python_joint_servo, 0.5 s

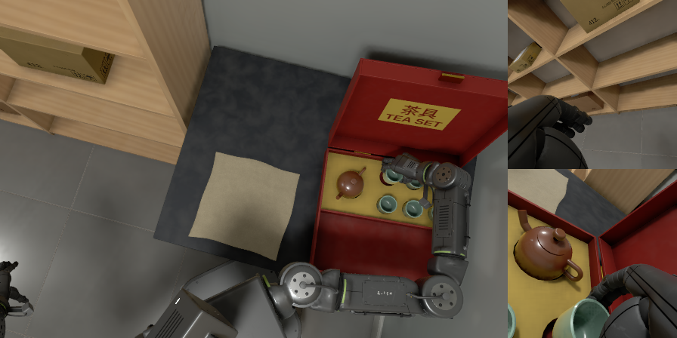R joints 92 126 -96 91 124 -69 -69, 215 -613 80, 0 0 -100, 90 44 0, 44, tips 13 10 104, 20 66 105, 5 67 105, -8 35 48, -18 34 44. L joints -57 69 75 129 79 -75 19, 368 427 159, 0 0 -100, -100 0 0, 81, tips 13 10 103, 18 -89 104, 3 -90 105, -11 -90 102, -24 -88 86. Torso joints 631. Base. Camera 143 -125 1293, 21 -10 -97, -42 -91 0
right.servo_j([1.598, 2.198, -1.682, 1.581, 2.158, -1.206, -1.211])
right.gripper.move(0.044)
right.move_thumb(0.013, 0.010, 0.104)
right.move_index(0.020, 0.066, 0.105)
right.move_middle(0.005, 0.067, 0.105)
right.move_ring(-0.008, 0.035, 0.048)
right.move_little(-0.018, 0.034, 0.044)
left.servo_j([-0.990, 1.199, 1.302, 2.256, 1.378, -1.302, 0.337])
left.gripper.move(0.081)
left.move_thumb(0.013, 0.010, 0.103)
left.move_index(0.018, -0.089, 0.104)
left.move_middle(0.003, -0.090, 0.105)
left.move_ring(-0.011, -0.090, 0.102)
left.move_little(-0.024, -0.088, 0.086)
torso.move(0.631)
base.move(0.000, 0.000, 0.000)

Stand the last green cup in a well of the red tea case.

right.servo_j([1.595, 2.194, -1.686, 1.577, 2.157, -1.201, -1.216])
right.gripper.move(0.030)
right.move_thumb(0.014, 0.029, 0.101)
right.move_index(0.019, 0.057, 0.104)
right.move_middle(0.005, 0.057, 0.103)
right.move_ring(-0.008, 0.035, 0.047)
